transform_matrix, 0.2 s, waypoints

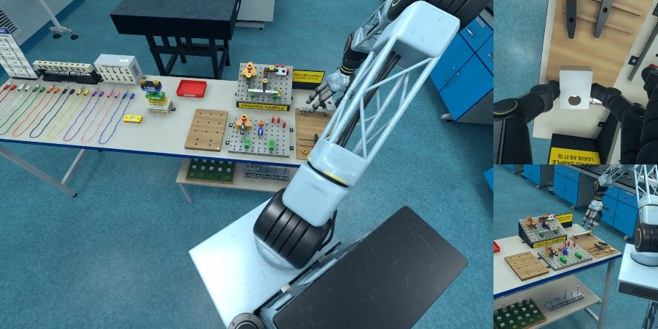R 434 -605 153, 2 4 -100, 47 88 4, 37, tips 0 -32 176, 30 98 175, 0 28 178, -30 97 175. Camera -3 165 876, 44 -29 -85, -55 -83 0
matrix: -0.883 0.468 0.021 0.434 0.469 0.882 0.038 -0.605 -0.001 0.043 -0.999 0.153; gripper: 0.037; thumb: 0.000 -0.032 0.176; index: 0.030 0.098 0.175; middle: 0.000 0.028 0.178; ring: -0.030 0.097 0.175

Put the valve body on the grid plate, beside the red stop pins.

matrix: -0.772 0.635 0.026 0.446 0.635 0.771 0.045 -0.579 0.008 0.052 -0.999 0.210; gripper: 0.023; thumb: 0.000 -0.011 0.169; index: 0.030 0.096 0.176; middle: 0.000 -0.003 0.166; ring: -0.030 0.094 0.176
